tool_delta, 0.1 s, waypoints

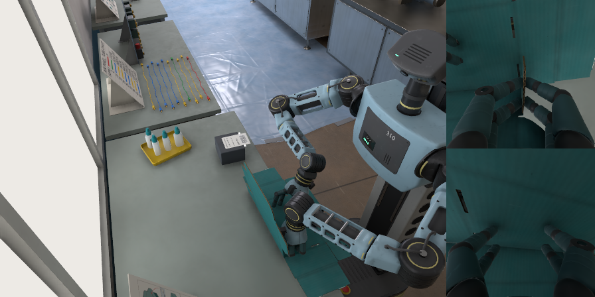R 173 1014 724, -40 87 -29, 57 -1 -82, 72, tips 17 -43 130, 19 45 130, -19 44 131, -19 -43 132. L 165 978 555, -2 100 1, 21 1 -98, 0, tips 18 10 127, 19 -2 126, -19 -2 126, -19 10 129. Base. Camera 1820, -4 68 73, 100 6 0

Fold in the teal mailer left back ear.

R505499511500500500501t501499501i500500501r500500500 L512498505497476500500t500478487i500530473m500529475r500464471 B500500500
